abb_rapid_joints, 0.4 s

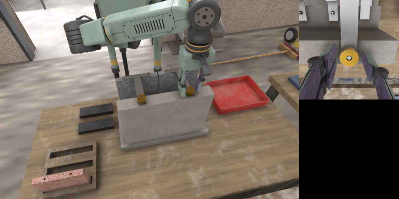R joints 18 117 -71 94 -61 104 69, 603 275 289, 0 0 -100, -26 96 0, 42. Torso joints 598. Base. Camera 1032 190 711, -66 -8 -75, -8 100 -4
MoveAbsJ [18.0,116.6,-71.5,94.1,-61.2,104.3,69.1], vmax, fine, tool0;
g_MoveTo 41.7;
Set_torso [598.1];
Set_base [0.0,0.0,0.0];

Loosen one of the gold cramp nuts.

MoveAbsJ [18.1,116.3,-71.8,94.6,-61.4,103.9,69.2], vmax, fine, tool0;
g_MoveTo 1.7;
Set_base [-0.1,-0.2,0.0];
